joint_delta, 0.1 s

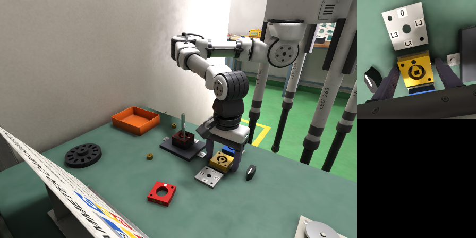R joints 35 92 -95 119 -90 85 -119, 626 172 13, -1 0 -100, 39 -92 0, 70. Torso joints 626. Base. Camera 945 510 390, -41 -78 -47, -88 48 -1

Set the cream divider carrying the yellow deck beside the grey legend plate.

R501510515501516508499503 B500500500
